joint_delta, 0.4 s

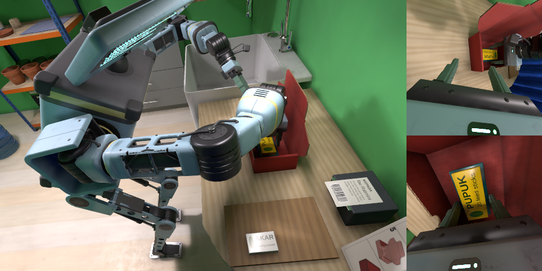R joints 131 16 -107 78 101 -77 -29, 578 -66 833, 0 0 -100, 100 -2 0, 65. L joints 127 57 -91 121 83 -46 58, 535 133 938, 43 -57 -70, -29 -82 49, 70. Torso joints 329. Base. Camera 415 -632 1460, -7 72 -69, 99 -3 -14

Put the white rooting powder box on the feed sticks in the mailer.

R514503512502509481499500 L500500500501500500500500 B500500500
